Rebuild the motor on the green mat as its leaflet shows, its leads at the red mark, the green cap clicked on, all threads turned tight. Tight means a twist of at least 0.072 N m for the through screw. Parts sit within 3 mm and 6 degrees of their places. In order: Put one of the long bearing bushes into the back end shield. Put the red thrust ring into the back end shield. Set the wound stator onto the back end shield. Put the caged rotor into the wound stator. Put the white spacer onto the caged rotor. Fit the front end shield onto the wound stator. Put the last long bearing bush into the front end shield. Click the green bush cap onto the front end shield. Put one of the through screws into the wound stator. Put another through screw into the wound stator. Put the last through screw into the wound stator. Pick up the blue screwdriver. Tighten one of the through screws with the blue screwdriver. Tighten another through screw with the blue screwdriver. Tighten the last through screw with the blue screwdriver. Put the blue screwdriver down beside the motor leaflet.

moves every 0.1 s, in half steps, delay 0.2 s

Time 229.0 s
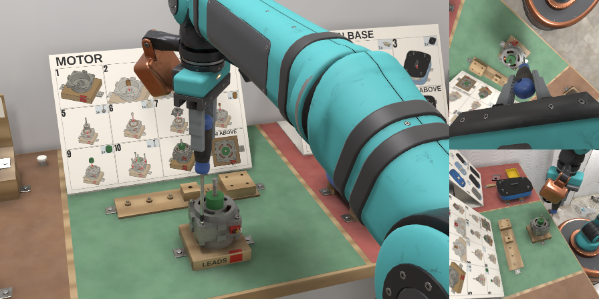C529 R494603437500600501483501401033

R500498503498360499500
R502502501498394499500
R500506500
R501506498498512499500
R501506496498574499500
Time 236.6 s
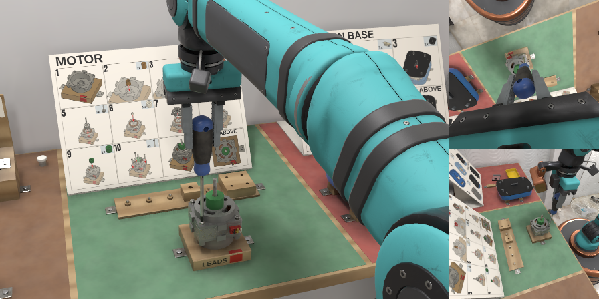C529 R494603437500600501400500498033

R496502499497646500500
R497502500499646502500
R499502502499644502500
R499502502499646502500
R499502502499646502500
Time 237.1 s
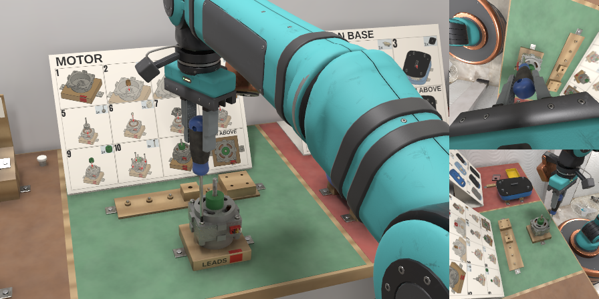C529 R493603438500600501446500584033

R500502503499646502500
R502502501499646502500
R503502502499646502500
R504502501499644502500
R503502500498616499500
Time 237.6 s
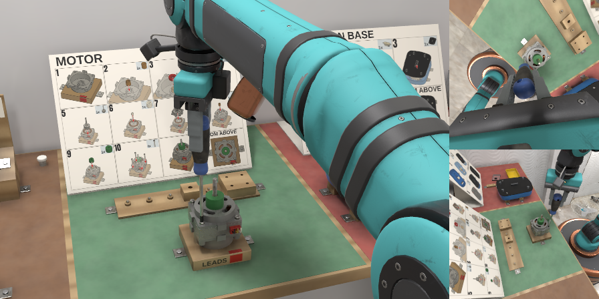C529 R493603438500600500543499590033

R501502498498572499500
R501502498498532499500
hold
hold
hold
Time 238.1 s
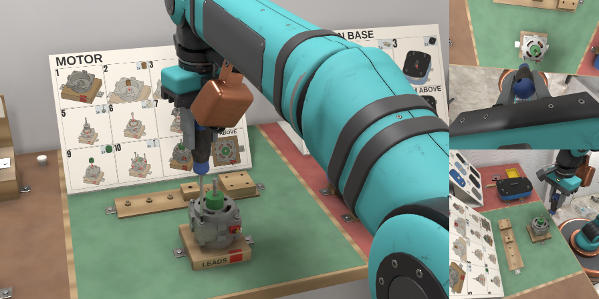C529 R493603439500600500582500558033

R500498497
R500494497500494500500
R500494497500456500500
R498494496499412502500
R499494494499376502500
R498496493500362500500
R498496493500358500500
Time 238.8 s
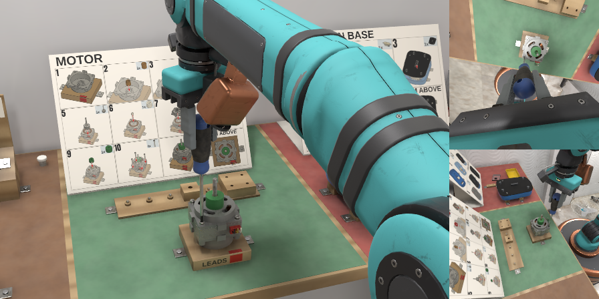C529 R493603439500600500563500578033

R499498492500358500500
R499498494500358500500
R502498494500358500500
R502498494500356500500
R505498494500356500500
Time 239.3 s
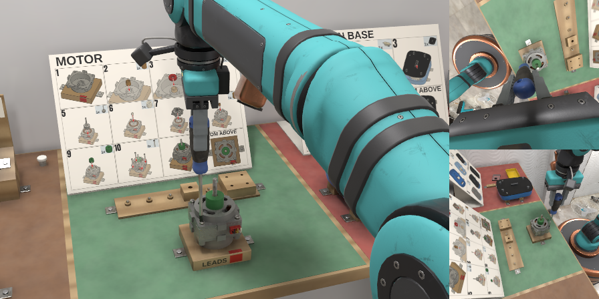C529 R493603438500600500468500595033

R505498494500356500500
R505498494500358500500
R505498496500358500500
R505498496499358502500
R507498498499356502500
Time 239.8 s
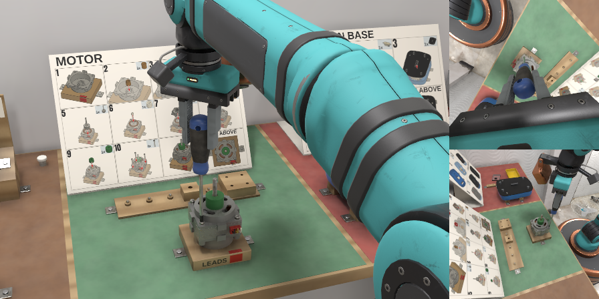C529 R493603437501600500403501522033

R506498499499356502500
R506498499500356500500
R504498501500358500500
R504498501500358500500
R504498501500358500500
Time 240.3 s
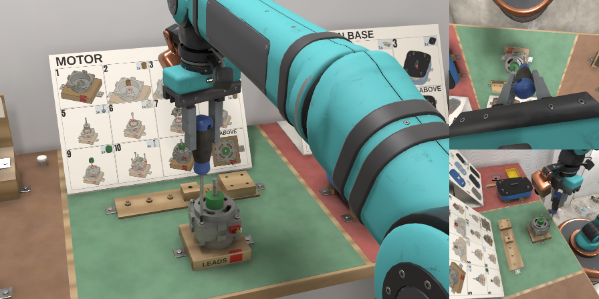C529 R494603437500600500430500429033

R502498501498356499500
R502498501498356499500
R500498503498356499500
R500498503497360500500
R502502501497394500500
